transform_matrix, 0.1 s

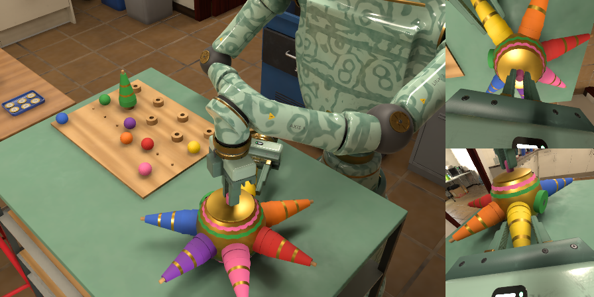R 468 -25 925, 88 40 -27, 41 -91 1, 47. L 574 24 1014, 2 -1 -100, 38 93 0, 16. Base. Camera 1050 468 1700, -54 -53 -65, -69 72 -2
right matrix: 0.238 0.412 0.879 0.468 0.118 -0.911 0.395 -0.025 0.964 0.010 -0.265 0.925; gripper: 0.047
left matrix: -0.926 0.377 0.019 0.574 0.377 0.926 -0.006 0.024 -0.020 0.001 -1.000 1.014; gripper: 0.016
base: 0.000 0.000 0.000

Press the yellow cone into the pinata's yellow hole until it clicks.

right matrix: 0.233 0.414 0.880 0.467 0.115 -0.910 0.398 -0.026 0.966 0.008 -0.259 0.926; gripper: 0.044
left matrix: -0.926 0.377 -0.001 0.573 0.377 0.926 -0.010 0.025 -0.003 -0.010 -1.000 1.005; gripper: 0.000
